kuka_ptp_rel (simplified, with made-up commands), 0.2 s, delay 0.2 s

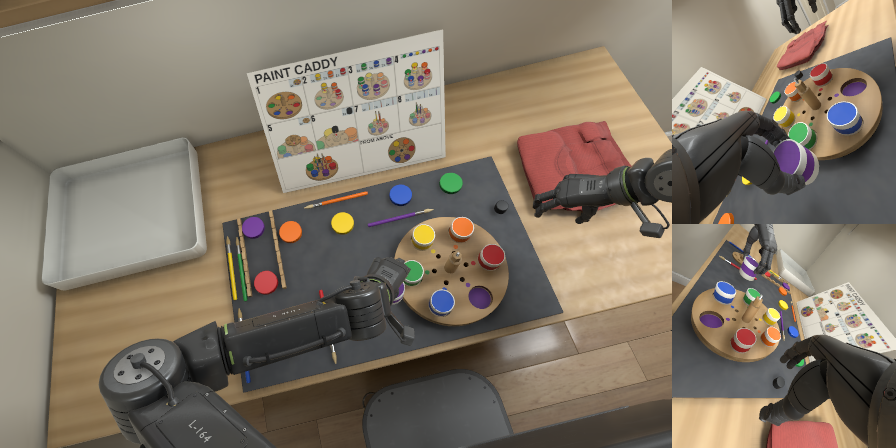R joints 17 68 -34 111 86 -52 -36, 430 -272 152, 0 0 -100, 51 86 0, 61, tips 13 2 105, 20 76 106, 5 76 105, -9 34 55, -18 33 50. L joints 62 49 -102 128 23 -52 56, 379 72 120, 1 0 -100, -74 68 0, 41, tips 13 -11 105, 20 -64 105, 5 -64 105, -8 -35 47, -18 -34 43. Torso joints 790. Base. Camera 195 154 894, 40 0 -91, -22 -97 -9

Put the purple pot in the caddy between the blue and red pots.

R: PTP_REL {A1 -0.07, A2 -0.06, A3 -0.05, A4 -0.05, A5 -0.07, A6 0.09, A7 -0.05}
R: GRIP(61.3)
L: PTP_REL {A1 -0.61, A2 -9.18, A3 0.53, A4 -3.37, A5 0.35, A6 -4.16, A7 1.25}
L: GRIP(26.2)
SET_torso({t1 1.0})
